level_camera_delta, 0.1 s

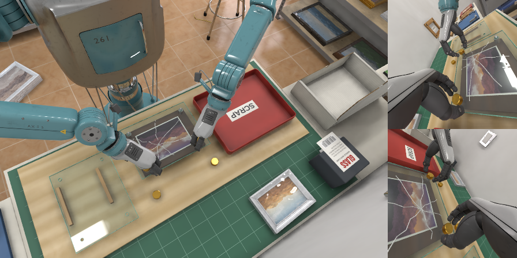R -99 699 224, -1 100 0, 92 1 -39, 34, tips 15 22 125, 23 71 126, 7 72 125. L 67 699 320, 1 100 1, 41 -1 91, 35, tips 15 -22 125, 24 -72 126, 7 -72 125. Base. Camera 768, 6 89 45, 100 -6 0

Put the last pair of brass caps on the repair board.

R501500499500537500501t500500500i500501500m500500500 L499501500500535500499t500500500i500500500m500500500 B500500500
